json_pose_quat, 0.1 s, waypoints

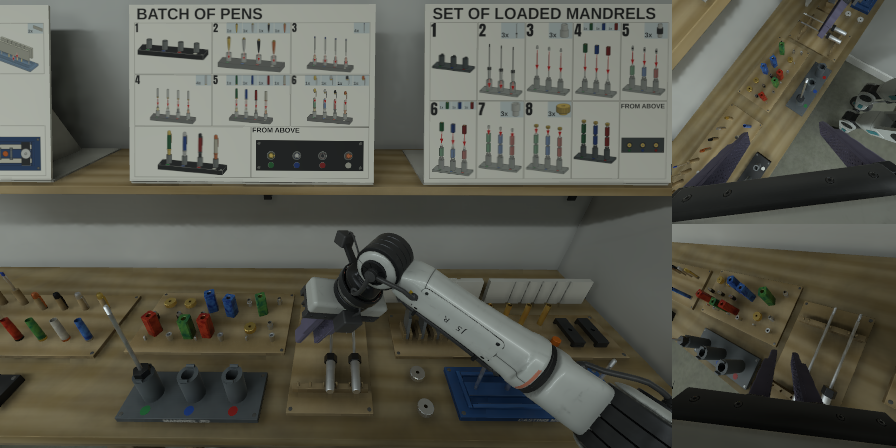R 530 84 896, 20 46 -86, 33 -86 -39, 26. L 399 483 1098, 25 -24 -94, -70 -72 0, 128. Base. Head 4 31. Camera 160 6 1366, 85 6 -52, 7 -100 0
{"right": {"position": [0.530, 0.084, 0.896], "rotation": [0.223, -0.955, -0.142, -0.137], "gripper": 0.026}, "left": {"position": [0.399, 0.483, 1.098], "rotation": [0.064, 0.912, -0.371, 0.163], "gripper": 0.128}, "base": [0.000, 0.000, 0.000], "head": [0.072, 0.542]}

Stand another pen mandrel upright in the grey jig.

{"right": {"position": [0.548, 0.045, 0.886], "rotation": [0.157, -0.984, -0.068, -0.039]}, "left": {"rotation": [0.065, 0.914, -0.367, 0.162]}, "base": [-0.001, 0.000, 0.000], "head": [0.083, 0.546]}
